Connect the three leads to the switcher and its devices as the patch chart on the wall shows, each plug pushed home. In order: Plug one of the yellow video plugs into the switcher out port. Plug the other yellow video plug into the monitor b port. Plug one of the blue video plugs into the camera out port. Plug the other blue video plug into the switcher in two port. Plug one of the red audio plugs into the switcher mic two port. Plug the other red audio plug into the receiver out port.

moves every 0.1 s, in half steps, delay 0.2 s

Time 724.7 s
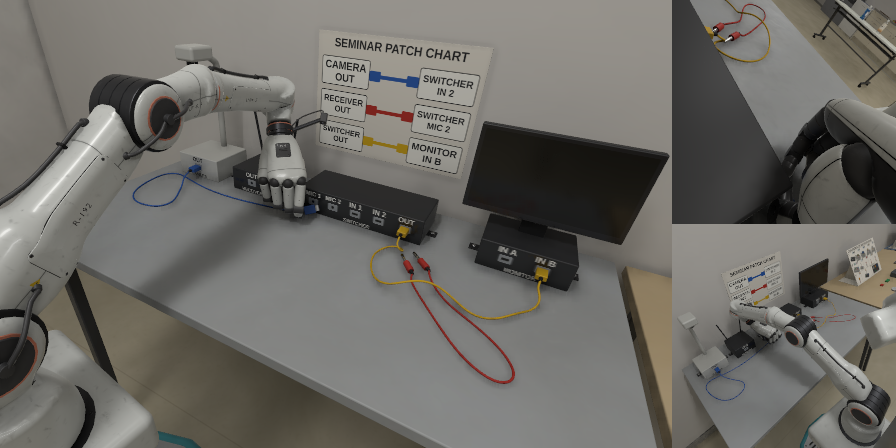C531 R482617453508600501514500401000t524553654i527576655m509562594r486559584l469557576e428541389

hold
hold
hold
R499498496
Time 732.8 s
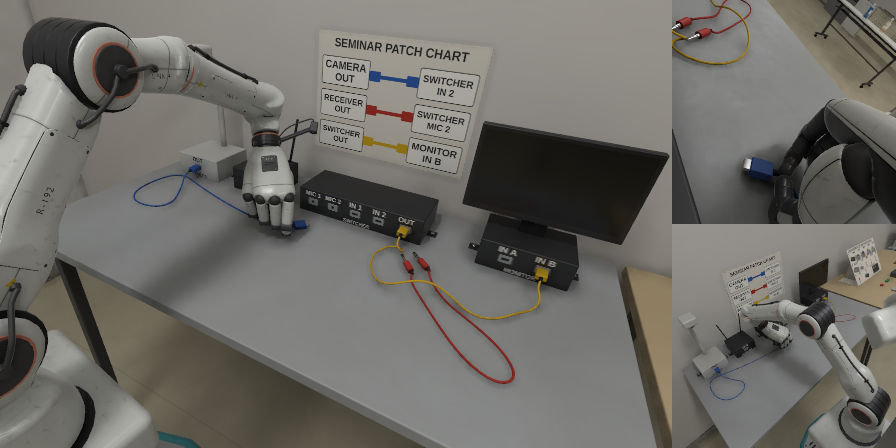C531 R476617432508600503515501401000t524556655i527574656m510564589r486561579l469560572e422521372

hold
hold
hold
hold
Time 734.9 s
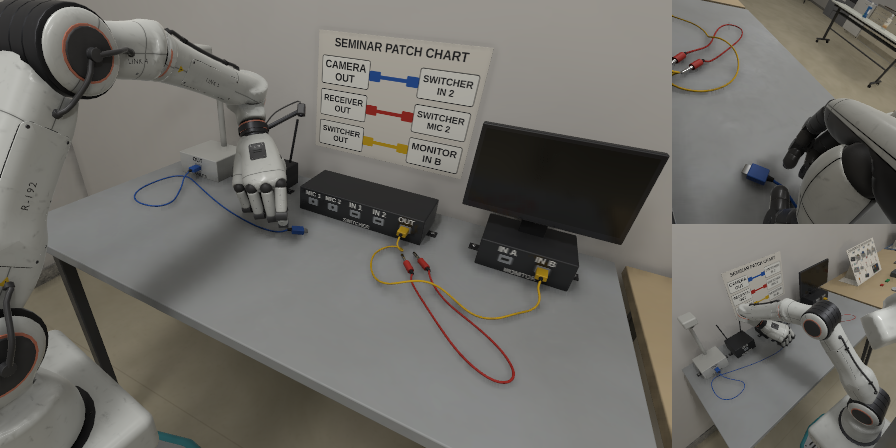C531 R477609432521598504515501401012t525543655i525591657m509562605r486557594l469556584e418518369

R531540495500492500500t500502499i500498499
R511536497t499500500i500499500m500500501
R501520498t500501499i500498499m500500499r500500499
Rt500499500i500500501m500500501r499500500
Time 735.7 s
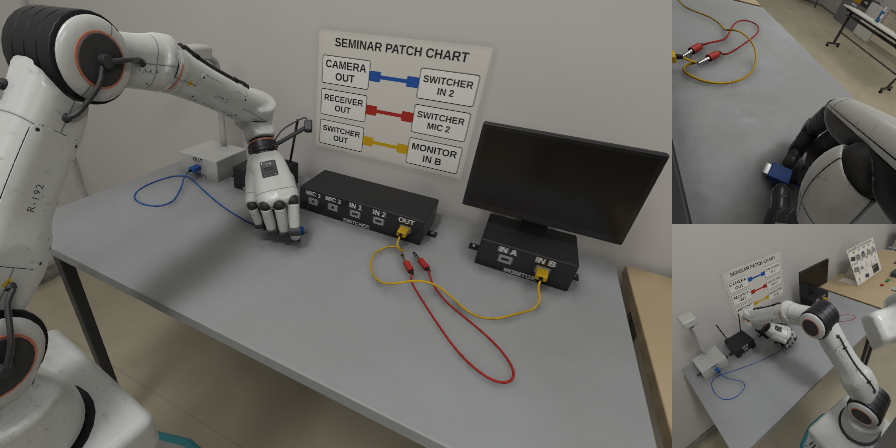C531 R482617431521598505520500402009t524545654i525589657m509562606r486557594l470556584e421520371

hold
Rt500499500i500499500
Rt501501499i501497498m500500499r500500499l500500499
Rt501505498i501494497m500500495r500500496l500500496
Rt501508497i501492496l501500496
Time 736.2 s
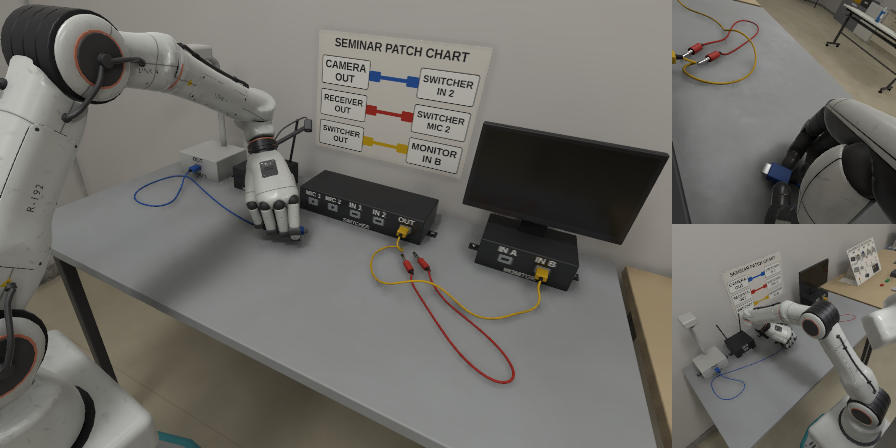C531 R482617431521598504520500402006t524546654i525586657m509562605r486557594l470556584e421520371

Rm500500495r500500496l501501496
R501496498t500508497i501492497m500500495r500500496l501501496
R501488498t500507498i501494498r500500496
R501476496502496501500t500504499i500496499m500500496r500501496l500501497
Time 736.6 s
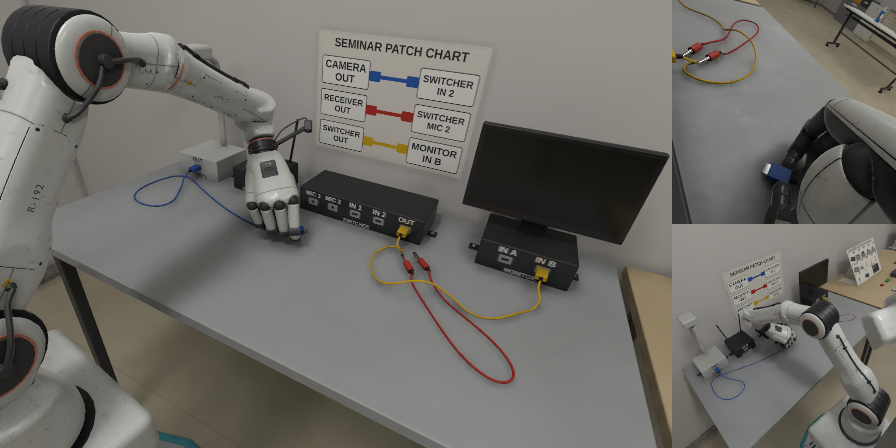C531 R482618431521598504520500402004t525548654i525585656m509562599r486557589l470557580e421520371

R505456491504482499500t501503499i501497499m500500496r500501496l500501497
R514436481509468498500m500500496r500501496l500501497
R535424460511456497500m500501496r499501497l500501497
R558428438509448497500t500505498i500495498m500501497r499501497
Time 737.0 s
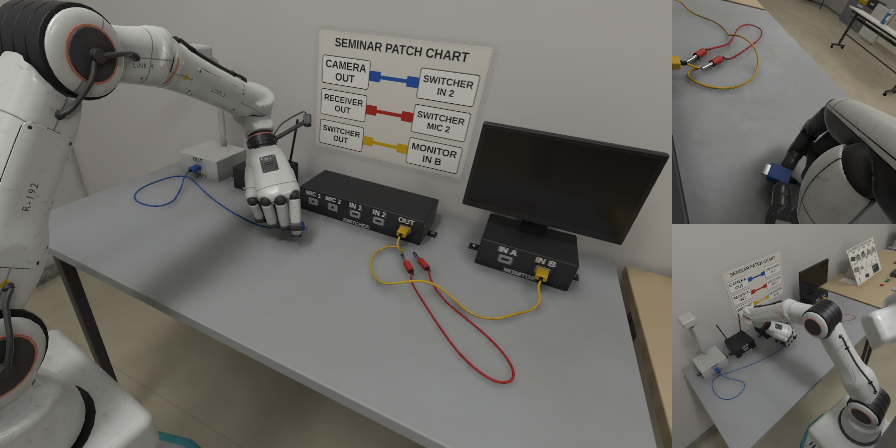C531 R484609430520597511533503406005t524547654i526585657m509562593r486558583l470558575e417514363

R582450422506450495500m500502498r499502498
R598476416502452494500t501506498i501494497m500501498
R605510429495452494500t501507497i501493496r500502499
R603534447489450495500t501508497i501492496r500502499
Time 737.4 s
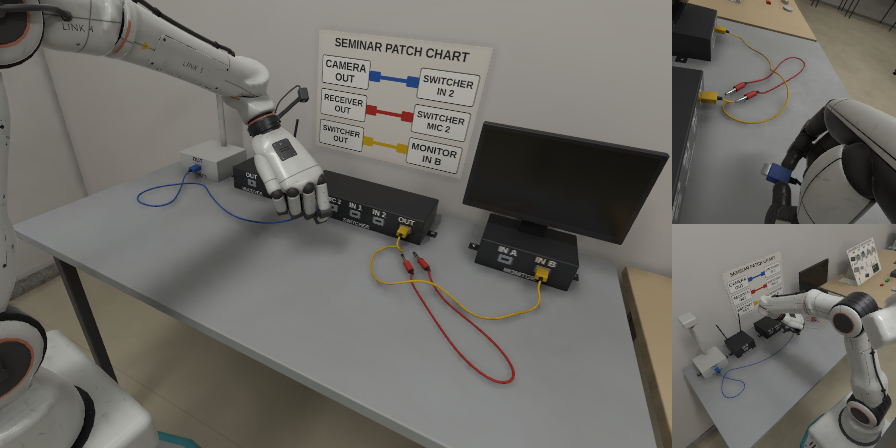C531 R497598418516596521562507422006t524548654i525585657m509563590r486559581l469559573e412505340

R579548480489454495500l500501499
R546542505493464496500t501508497
R520526510495480496500
hold
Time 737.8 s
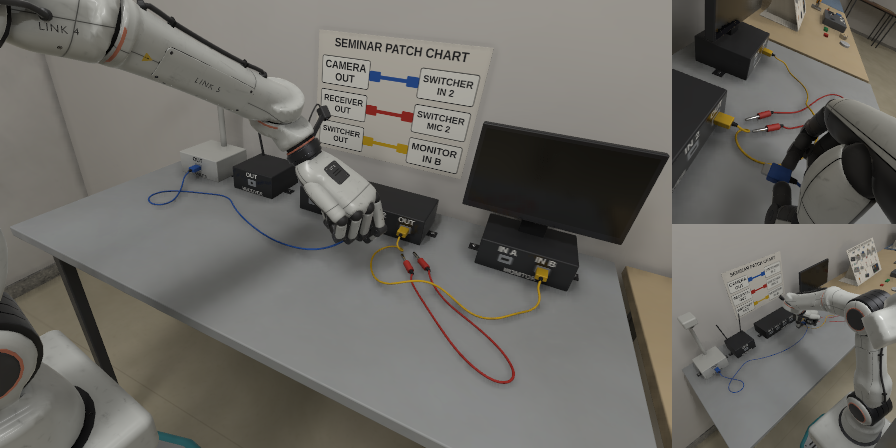C531 R516606410510597521586502449005t524548654i525585656m509564589r486561580l469560572e416505339

hold
Rt501506498i501495498r500500499
R503500503501500496500t501503499i501497499
R513506520506500493500m500500501
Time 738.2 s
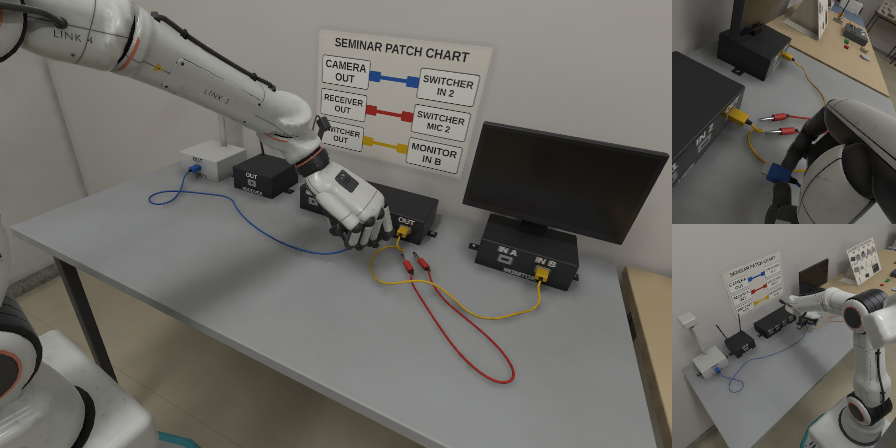C531 R518608411510598519588500453005t524548654i525585656m509564589r486561580l469560572e416505339

R520512539513502491500r500500501l501499501
R525514549515502490500
R527510550514500489500t500505498i500495498
R527508550509500492500i500494498r499500499
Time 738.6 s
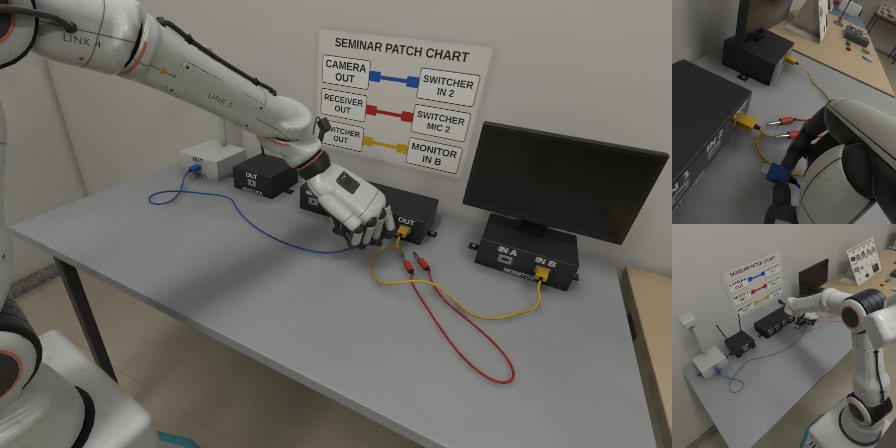C531 R521610417515596525588499453006t525548654i526585656m509564590r486561580l469559572e419507343

R526504547t501506498m500500499
R519500533l500500499
R511498518i501494497r500501499
R505498510t500507498i501493497
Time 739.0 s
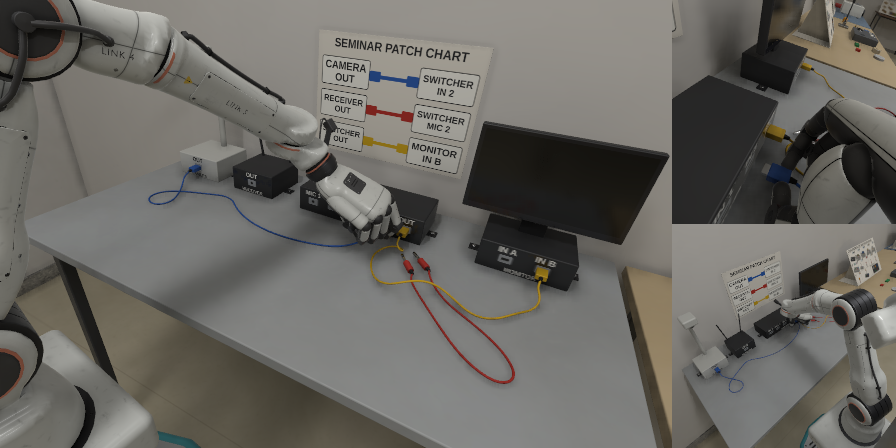C531 R527611429518594529588498452005t525548654i525585657m509564589r485560580l469559573e424510350

R503498509t500504499i501495498
R504498507i501496498
Rt502505499i501495498
Rt502506498i501494497
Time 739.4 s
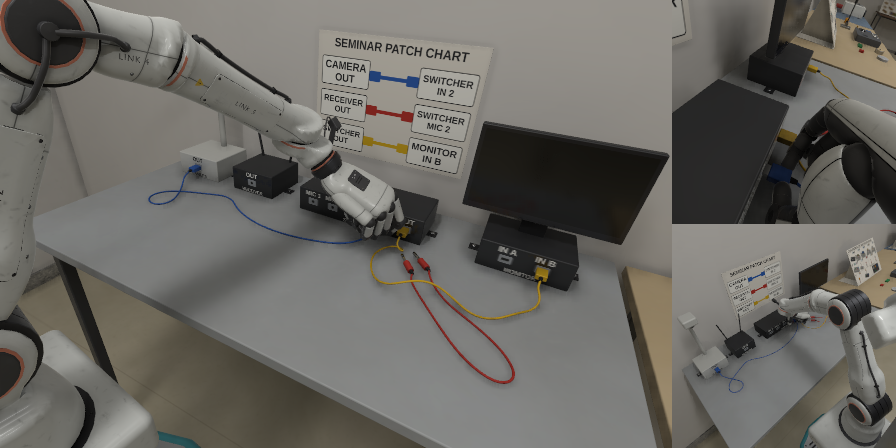C531 R528611430519594530588498452005t523548654i525585657m509564589r486561579l468559572e425511351

Rt502507498i501493497
Rt503510496i502491495m500500501r500500501l501500501
Rt504516493i503485492m500500502
R499498504t504519491i504482490m500500501
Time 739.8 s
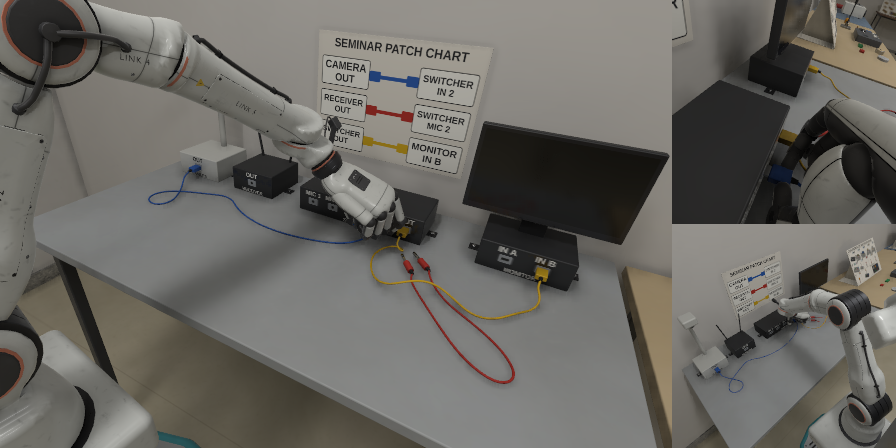C531 R528611430519594530588498452005t523548654i525585656m509564589r486561579l468559572e425511351

R500498508
R500498513t504518492m500500499r500500499
R502498515i502481491
R503498518
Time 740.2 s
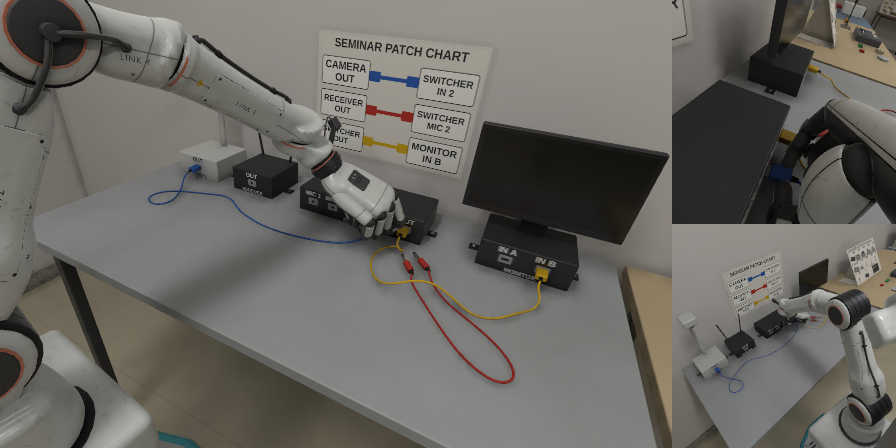C531 R528612431519594530588498452003t523550653i527585656m509564590r486561580l469559573e425511351

R503498520
R503498518
R502498515
hold
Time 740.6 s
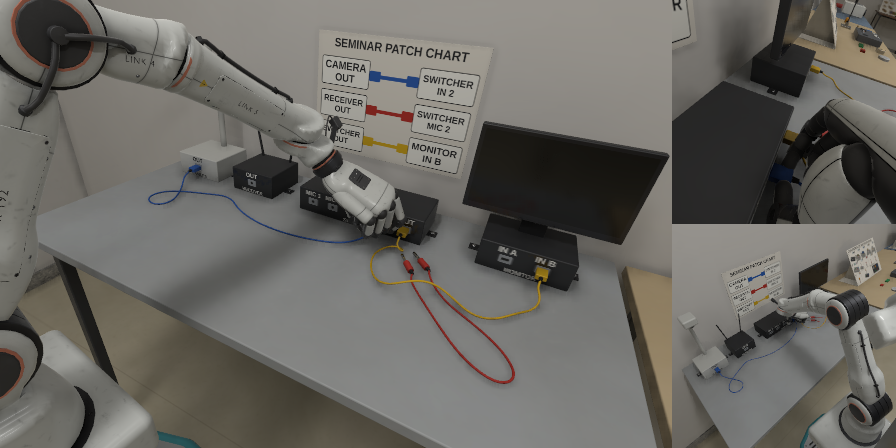C531 R529612432519594530587498451003t523550653i525585656m509564589r486561580l469559573e426512352

R502498515
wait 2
R499498504t504513495i503484493l500501499
R498498493t503511496i502487494m500501499
R498498493t502509497i502489495
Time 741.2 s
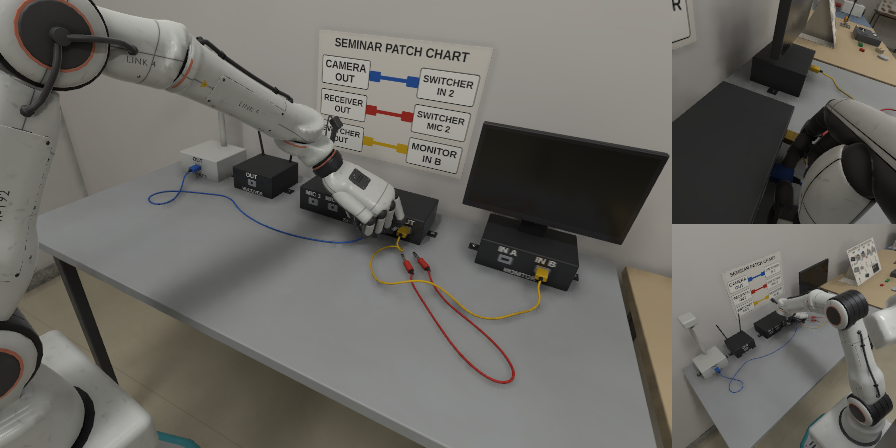C531 R529612432519593531588498452004t523550653i525585656m509564589r486561580l468560572e426511352

R497498495t502508497i502490496
Rt501507497i501491496
Rt501506498i502492497
Rt500505498i501494497
R499498498t500502499i500498499
R501498498t500500499i499500500
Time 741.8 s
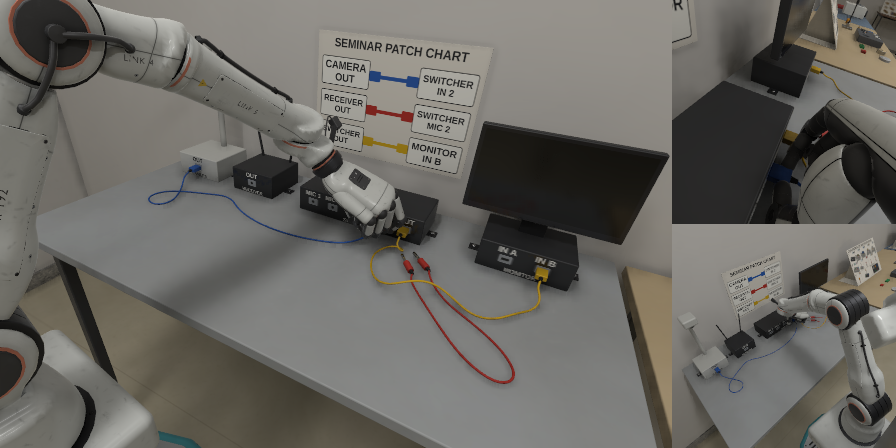C531 R529611432519594530588498452005t524549654i525586657m509565589r486561579l468560572e425511352

R501496498t500499500i500501500
R501492498t500498500i500502500
R499480498t500498500i500502500
R496468493t500495500i499505499m500499503r500499502l500499502
R483470468499500502500t500495500m500498509l502496504
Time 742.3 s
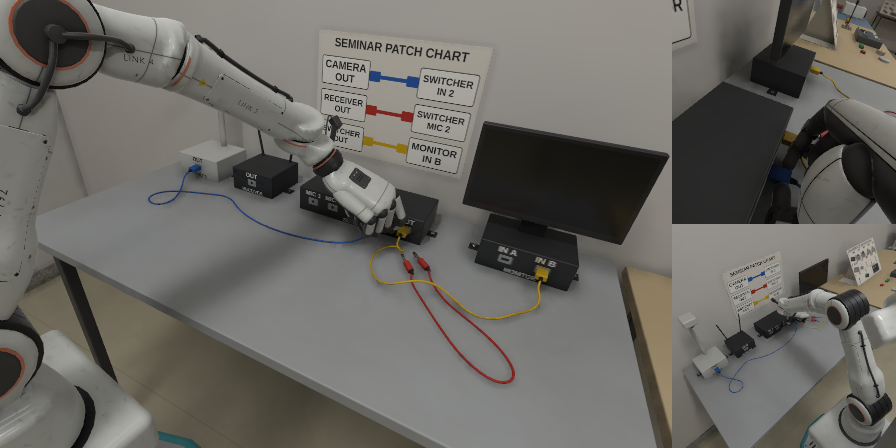C531 R529610432519594530588497452009t524546654i525588657m509565589r486561579l468560572e425511351

R466478438m500497510r500497508l501498506
R452476415499500502500i500501500m500498510r500498506l501498508
R448472407m500500508
R456466418r500498505l501499506
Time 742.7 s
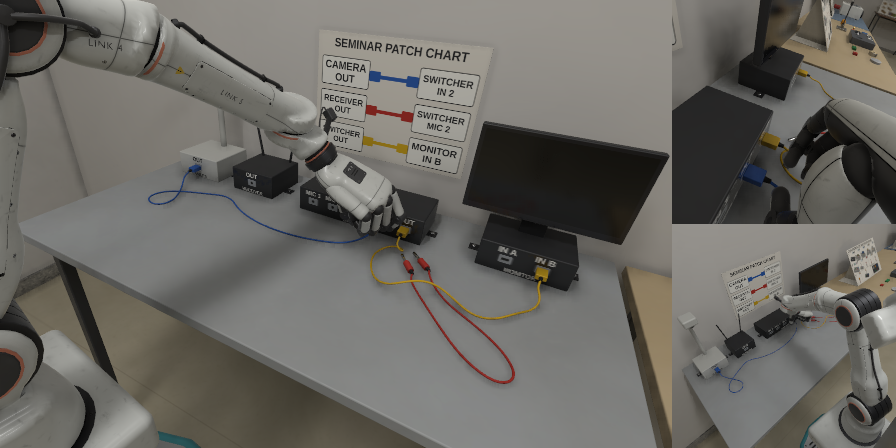C531 R521603418518594530588498452015t524541654i524592656m509561601r486558587l469556580e417506341

R470466441500500500500
R484480470r500499504
R495492490m499500501r500500503
Rr500501502
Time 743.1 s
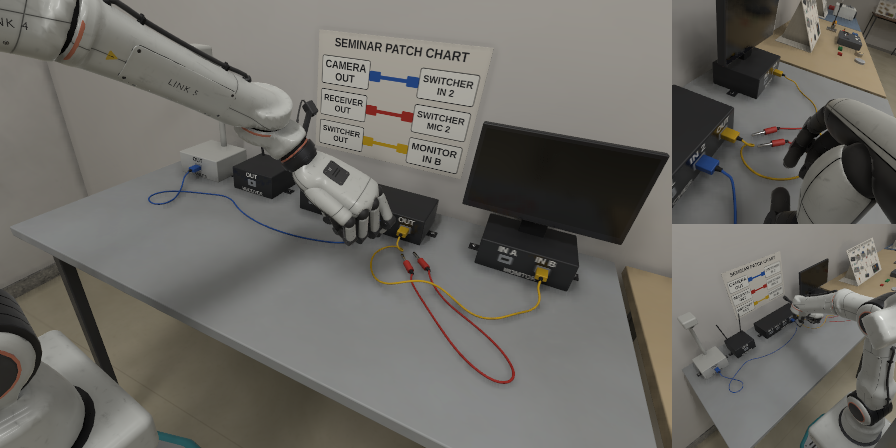C531 R515598407519593531588498453015t524541654i524593656m509562604r486556591l470556584e407502328

R500500500m500500501
R500500500500500500500r500501501
hold
B496501500
B484504500
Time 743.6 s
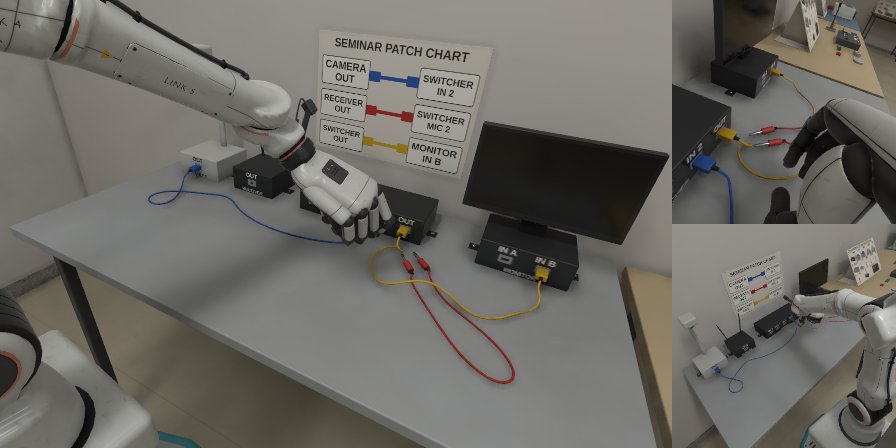C531 R515598407518594530588498453015t524541654i525593656m509562605r486557594l470556584e407502329

B469508500
B457511500
B452512500
R499500498 B453511500
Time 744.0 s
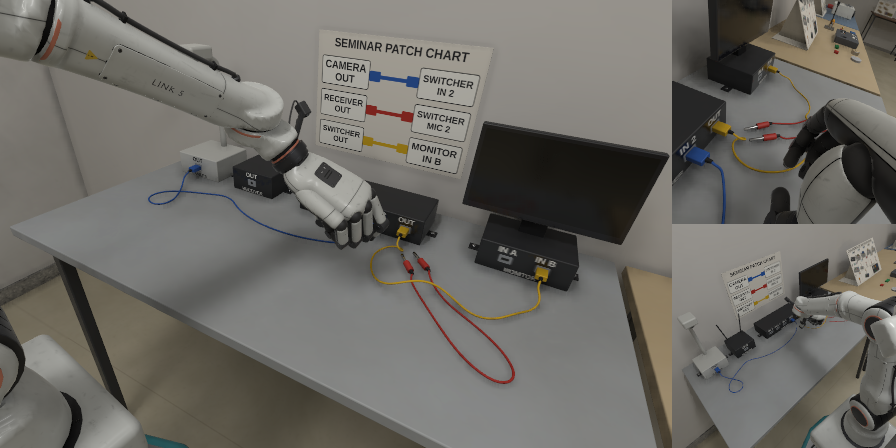C531 R508598401518594530588498453015t524541654i525593656m509562605r486557594l470556584e398502321

B461509500
B475506500
hold
hold
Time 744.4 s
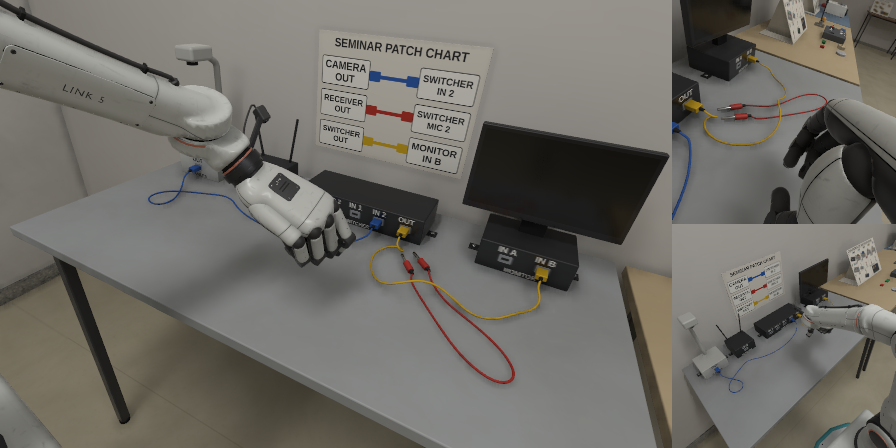C531 R494598388519593530588498453015t524541654i525593656m509562605r486557594l470556584e385502309

R503502503
hold
hold
hold
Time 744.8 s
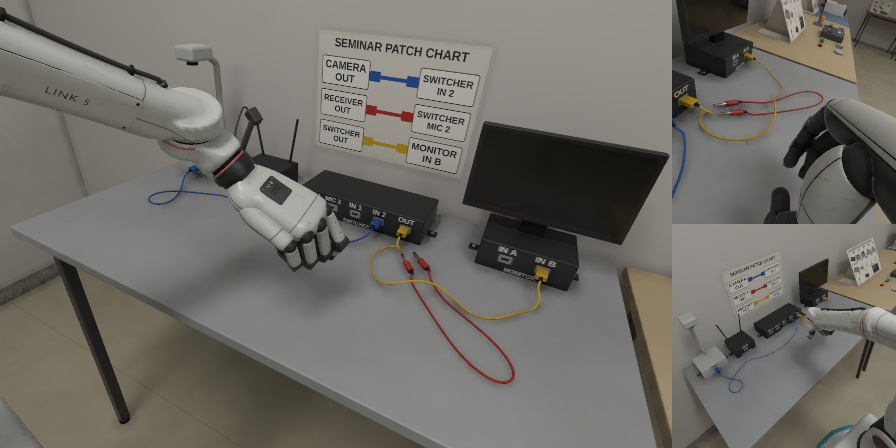C531 R494598388518594530588498452015t524541654i525593656m509562605r486557594l470556584e386502309

R508476500499490502500
R525454501499480504500
R551444503498474506500
R577454508496470507500
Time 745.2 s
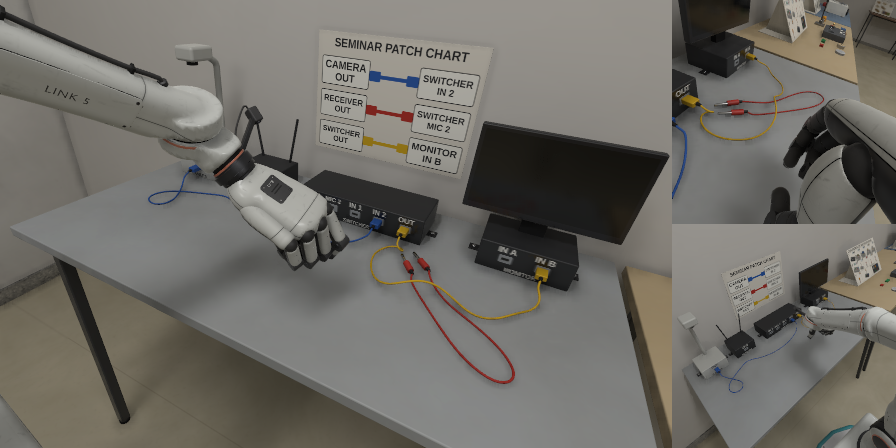C531 R495595388516594530590499457015t524541654i525593656m509562605r486557594l470556584e385502308

R598472513496468505500
R613492513496468501500
R621512513494466498500
R621532513495466496500
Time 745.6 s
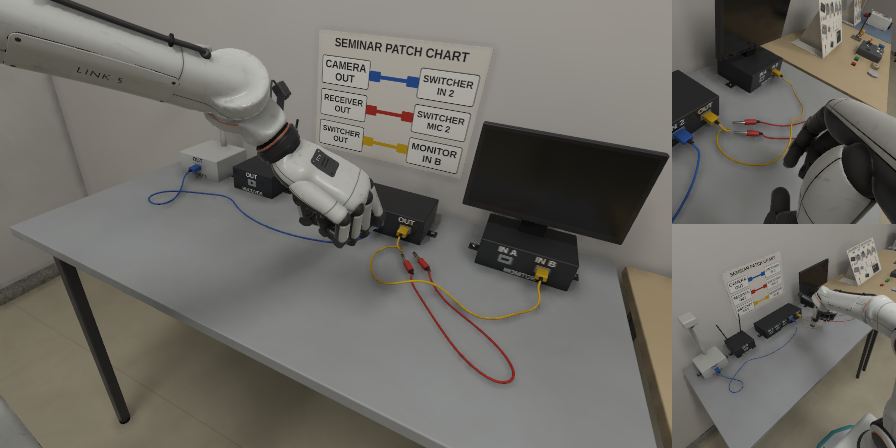C531 R511587390504595529598502478015t524541654i525593656m509562605r486557594l470556584e397505314

R609556512495466494500
R595570512495468494500
R571570508495474494500
R544558505497480495500
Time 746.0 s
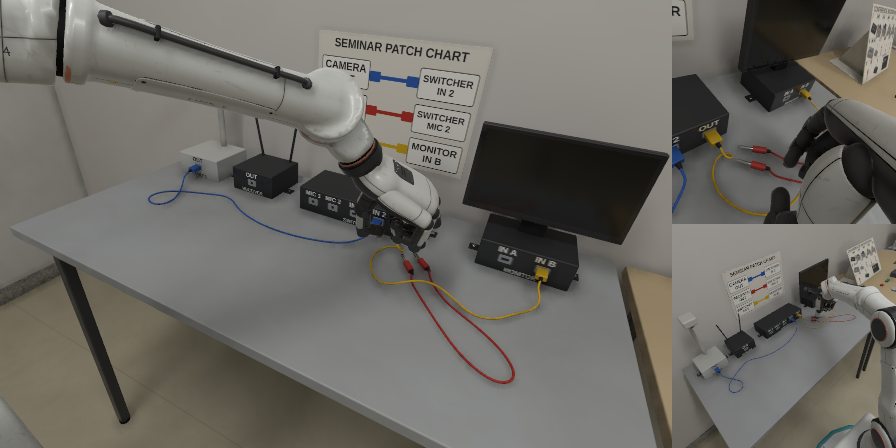C531 R538598393496597523600502508015t524541654i525593656m509562605r486557594l470556584e419514323

R518532501499490496500
hold
hold
hold
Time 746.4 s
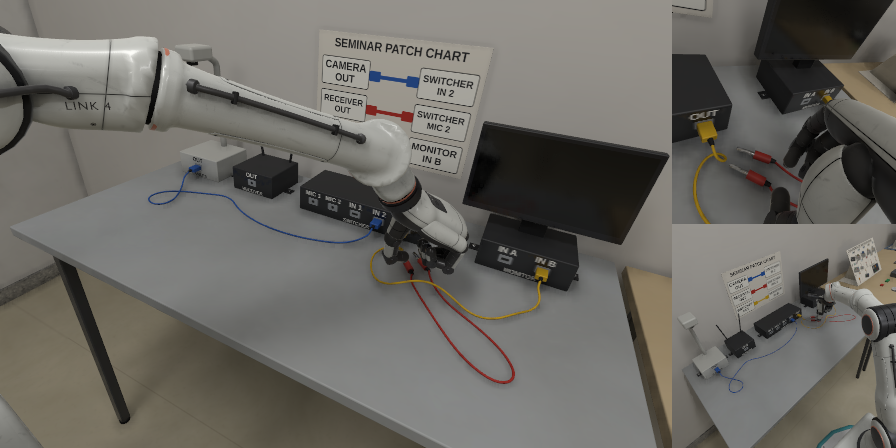C531 R544606394496598520598501518015t524541654i525593656m509562605r486557594l470556584e426519325

hold
hold
R498498501
R495498503
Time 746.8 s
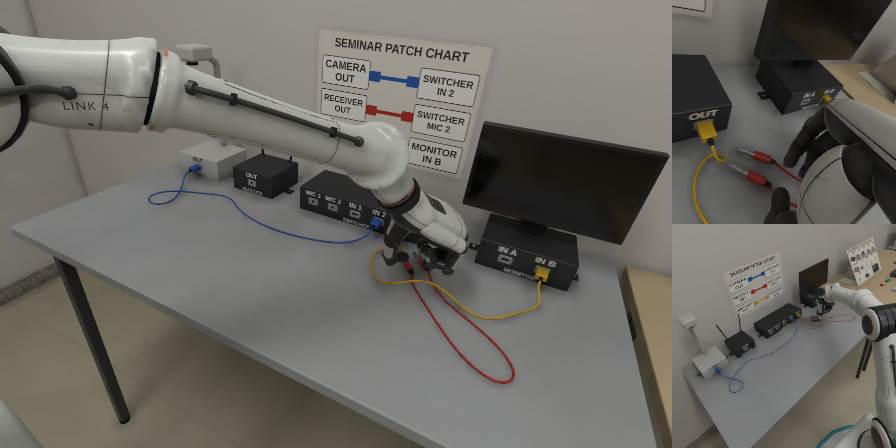C531 R544606394496598521599500517015t524541654i525593656m509562605r486557594l470556584e425519325

hold
R498498499
hold
hold
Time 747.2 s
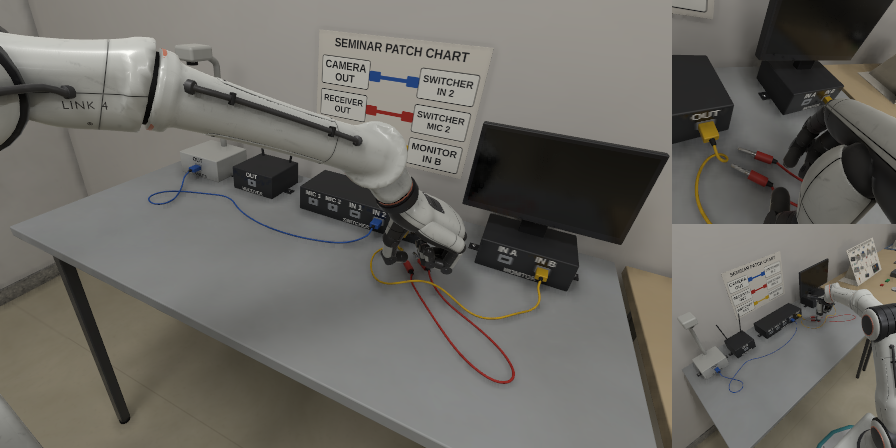C531 R544606395496598521599500517015t524541654i525593656m509562605r486557594l470556584e425519325

R499522518502500486500t500505500i500495500
R499544537504500474500
R494548534504498478500
R493534517503498489500t501498501i500499500
R488518498501494498500t501500500i501498499m500500499r500500499l500500499
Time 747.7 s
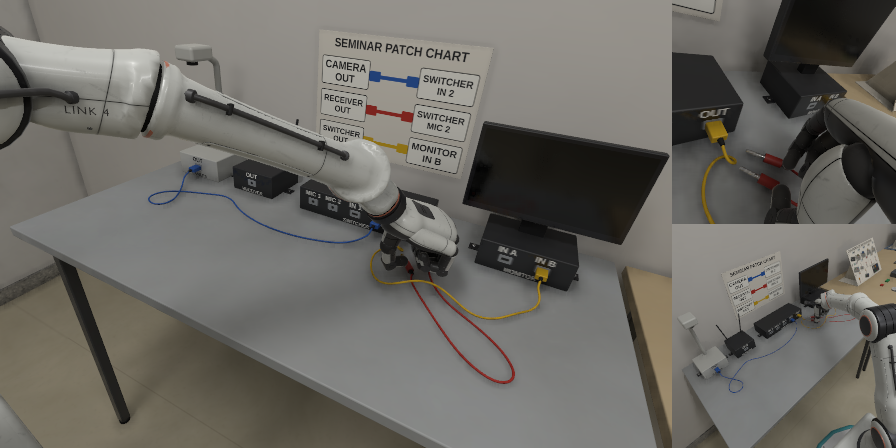C531 R544615400509597523597487518008t524546654i525588656m509562605r486557594l470556584e424519327

R478508491499484502500i500499500m499500500r499500500l501500500
R472500488499480504500i500498500
R480502490497484516500t500503499i500496499m500500498r500500498l500500498
R489504497495492524500t500506498i501493497m501500495r500500496l500500496
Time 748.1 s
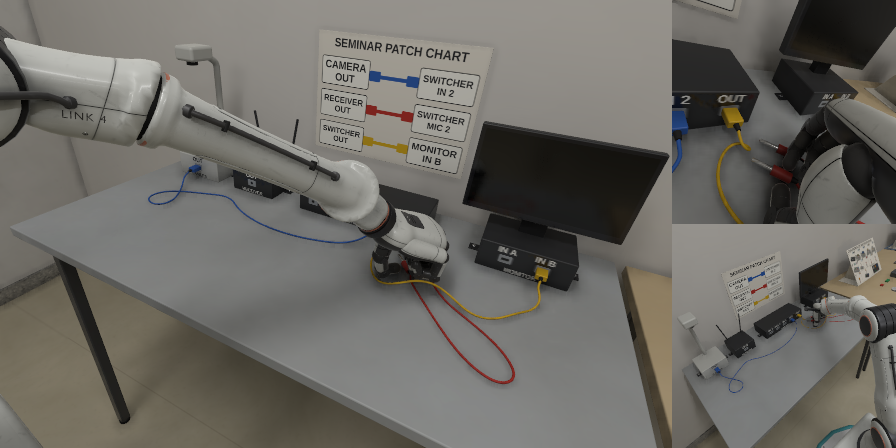C531 R541616399506597523596488527008t525545654i525588656m508562605r486557594l470556584e423518326

R496502499497496518500r500500496l501501496
Rt499498501i499503501m500500503r500500502l500500502
Rt499496503i499505503m499500503r500500503l500500503
R498498499500500500500i499505502m499500503r500500503
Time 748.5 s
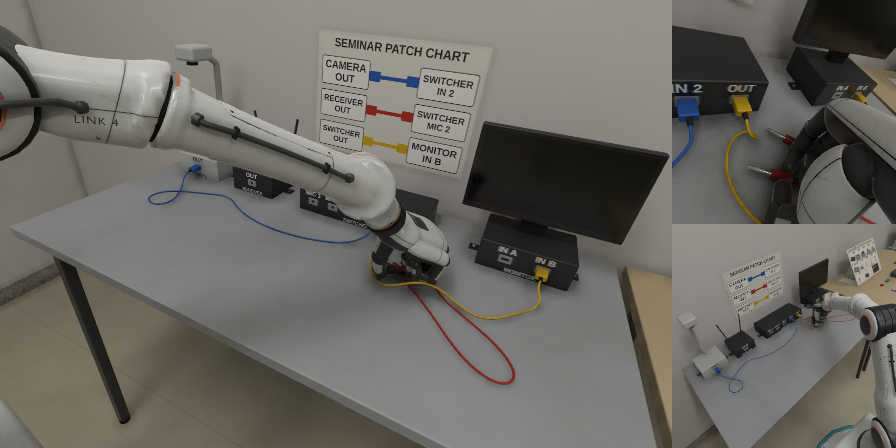C531 R539617399494598520595500531002t525549653i526583655m509561601r486557590l470556581e426520326

Rt500498501i500501501m500500502l501500502
Rr500500501
Rt500503500i500497500
Rt500505500i500495500
Ri500495500
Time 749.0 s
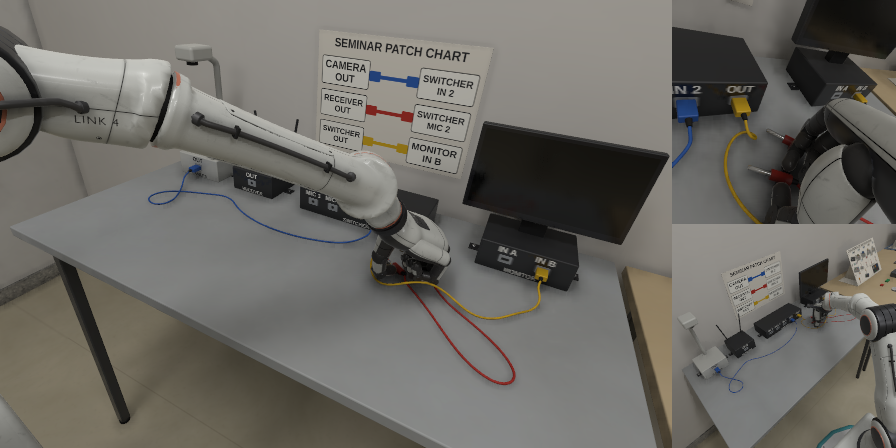C531 R539617399494598520595500531006t524547654i525587657m509561605r486557594l470556585e426520326

Rt500503500i501495500
Rt500498500i500499500
Rt501502499i501496498m500501498r500500498l500500498
Rt501506497i501493496m500500495r500500496l500500496
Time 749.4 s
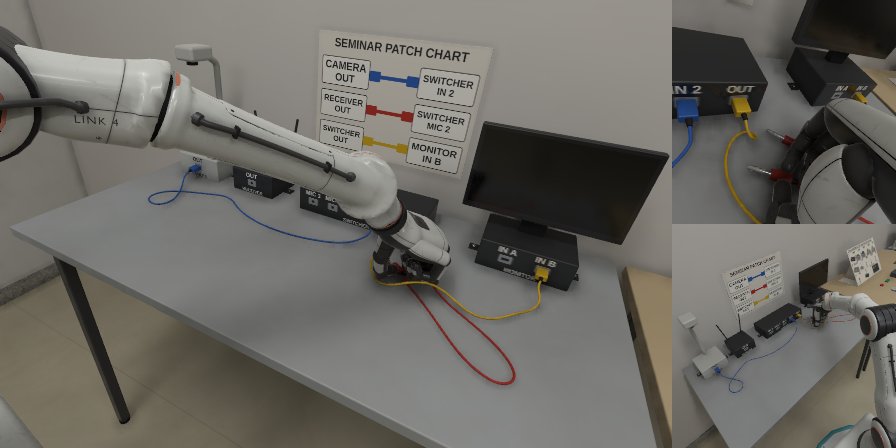C531 R539617399494598520595500531000t524551654i526582657m509561605r486557594l470556585e426520326

Rt501509497i501491496r500500496l501500496
Rm500500495r500500496l501501496
Rm500500495r500500496l501501496
Rr500500496
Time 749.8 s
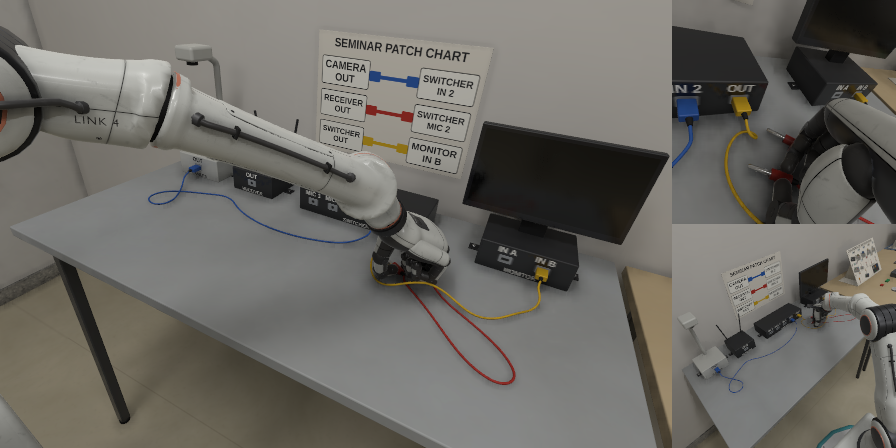C531 R538617399494598520595500531000t525552654i526581656m509562599r486557589l470557580e426520326

Rt501508497m500500496r500501496l500501497
R498496499m500500496r500501496l500501497
R498488499
R498476499500502500500i502492496m500501496r500501496l500501497
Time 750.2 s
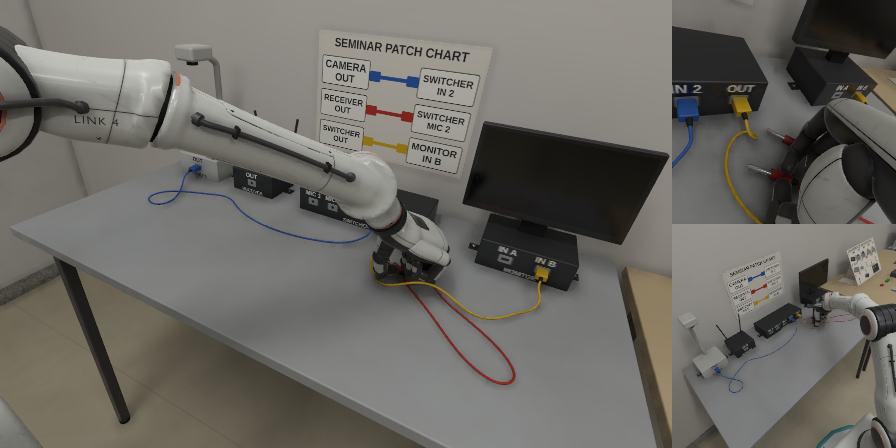C531 R538617399494598520595500531000t525552654i526581656m509562594r486557584l470558576e426520326

R489452503503512505500
R473432507503526509500
R443424516502534513500m500501498r499502499l500501499
R414434529500538515500
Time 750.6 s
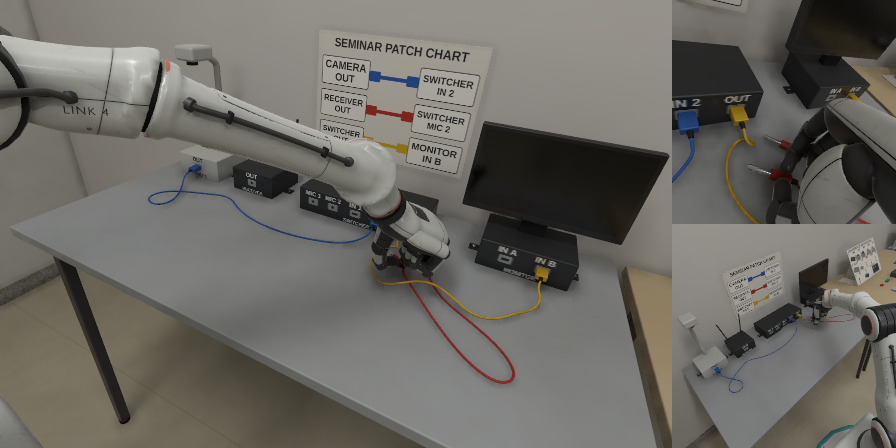C531 R536608399492597523598503522000t525552654i527581656m509563590r486558581l469559573e422517325

R392452541496538513500
R382470546495536511500r500502499
R376490553491534508500
R381506556491534503500
